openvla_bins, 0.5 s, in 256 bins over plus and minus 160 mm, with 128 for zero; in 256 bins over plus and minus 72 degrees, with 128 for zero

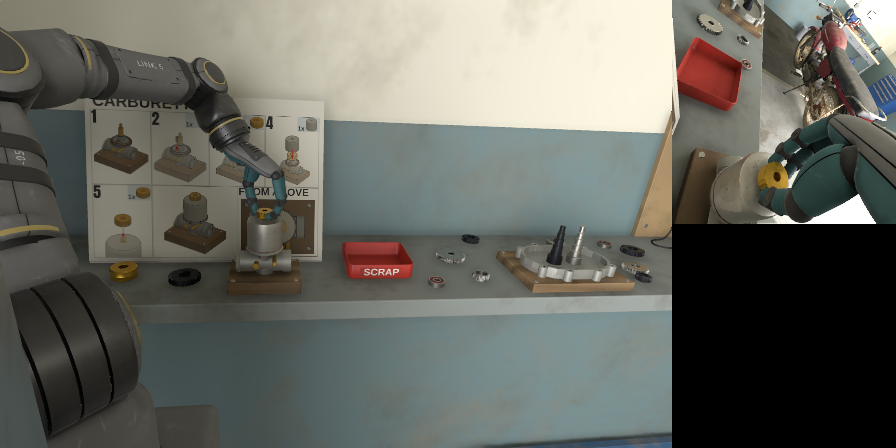R -117 -22 707, -6 93 36, 91 20 -37, 18, tips 12 24 104, 21 55 106, 4 54 105. Base. Camera 376, 6 -93 -36

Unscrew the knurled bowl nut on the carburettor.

128 127 128 133 35 92 11 128 128 128 128 128 128 128 128 128 128 128 128
